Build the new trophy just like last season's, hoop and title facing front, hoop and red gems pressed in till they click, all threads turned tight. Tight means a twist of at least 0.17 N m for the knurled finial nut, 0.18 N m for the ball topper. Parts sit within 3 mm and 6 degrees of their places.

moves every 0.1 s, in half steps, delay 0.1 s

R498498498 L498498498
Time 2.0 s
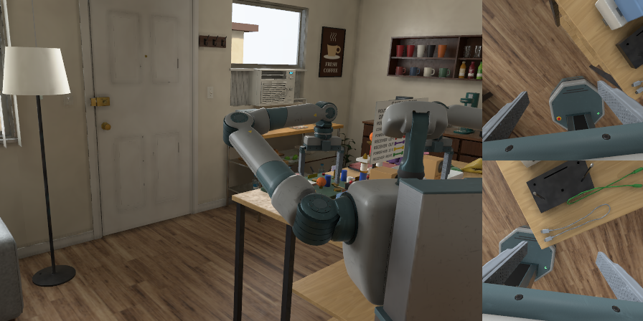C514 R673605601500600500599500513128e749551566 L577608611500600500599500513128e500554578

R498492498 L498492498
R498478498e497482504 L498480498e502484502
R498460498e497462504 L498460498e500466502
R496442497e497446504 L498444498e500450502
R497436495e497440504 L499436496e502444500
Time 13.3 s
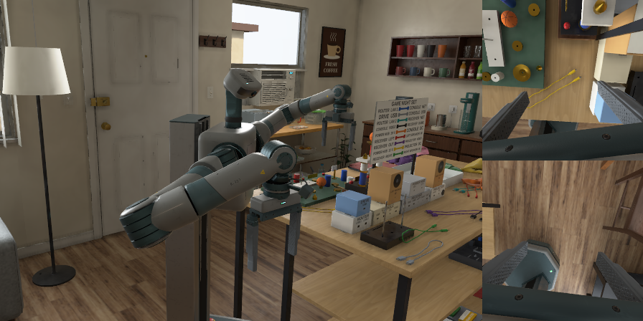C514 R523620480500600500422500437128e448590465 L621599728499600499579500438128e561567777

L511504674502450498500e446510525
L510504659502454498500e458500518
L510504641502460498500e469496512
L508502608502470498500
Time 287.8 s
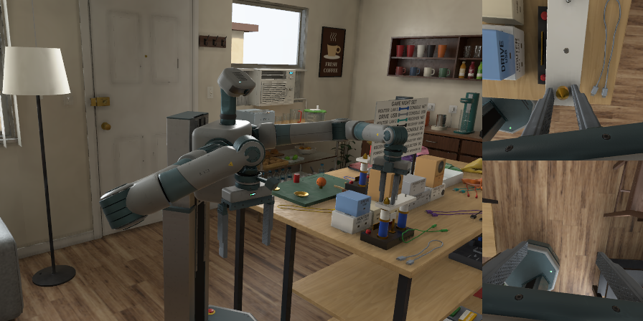C514 R506621495500600500417500444128e429588488 L649631624500600500579500438033e618572703

L497498504498352500500e500490500
L497498504500352500500
L498498502500352500500
L500498502500352500500
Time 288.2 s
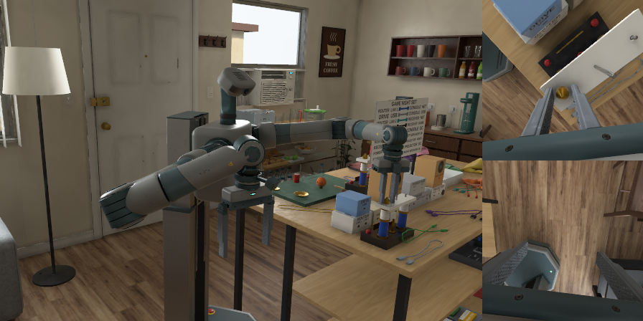C514 R506621495500600500417500444128e429588488 L648631624500600500597500526033e617570703

L500498502500352500500
L499498504500350500500
L499498504500350500500
L497498504500350500500e498488498
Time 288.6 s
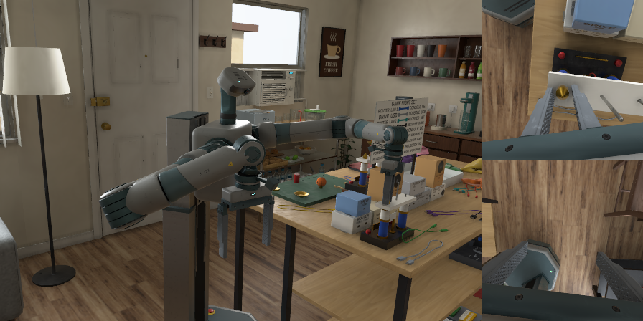C514 R506621495500600500417500444128e429588488 L649631624500600500547500588033e617569703

L498498502500352500500
L498498502500352500500
L500498502500352500500
L500498502500352500500
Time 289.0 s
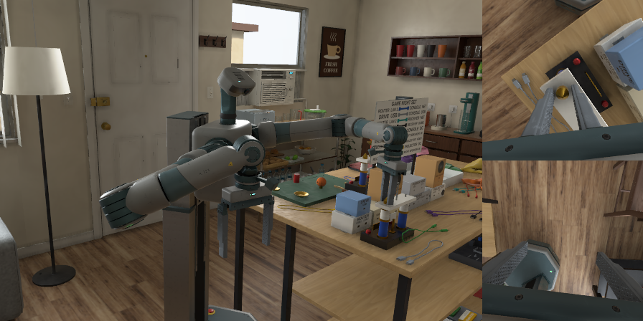C514 R506621495500600500417500444128e429588488 L648631624500600500467500594033e617567704

L499498504500352500500
L497498504500350500500e497482493
L497498504500358500500
L498498502500396500500
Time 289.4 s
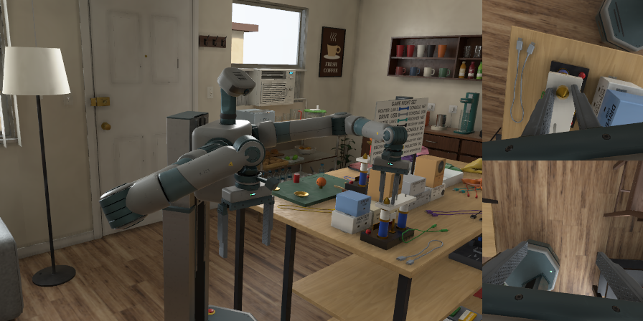C514 R506621495500600500417500444128e429588488 L649631624500600500409500540033e617565704

L498498502500448500482
L498498502500522500500
L500498502500582500500
L500498502500622500500
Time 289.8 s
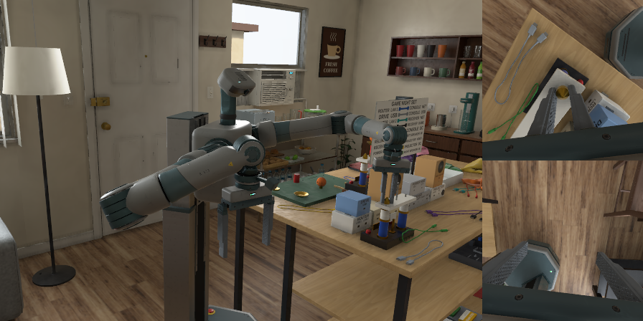C514 R506621495500600500417500444128e429588488 L648631624500600500402500519023e616564704

L500498502500640500500
L500498502500646500490
L499498504500648500500
L497498504500648500500
